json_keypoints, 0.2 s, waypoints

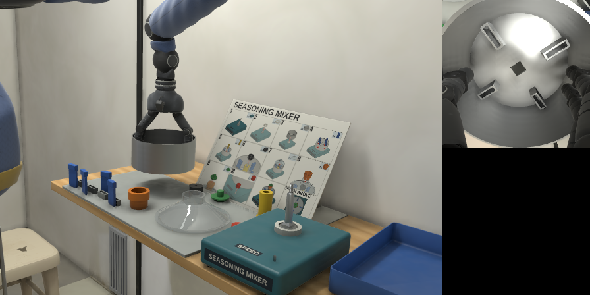R 888 51 145, 1 0 -100, -29 96 0, 139, tips 0 -77 179, 15 84 179, -15 85 178. Base. Camera -327 -744 523, 87 43 -25, 45 -89 5
{"arm": {"points": [887.0, 51.3, 264.6, 911.0, -24.9, 144.7, 864.9, 127.6, 144.4], "thumb": [0.0, -77.1, 179.4], "index": [15.2, 84.5, 178.6], "middle": [-15.2, 84.9, 178.4]}, "base": [0.0, 0.0, 0.000]}

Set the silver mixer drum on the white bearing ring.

{"arm": {"points": [850.5, -35.8, 294.0, 878.3, -117.3, 174.0, 822.6, 45.7, 174.0], "thumb": [0.0, -105.8, 167.4], "index": [15.2, 111.0, 166.1], "middle": [-15.2, 108.9, 167.4]}}
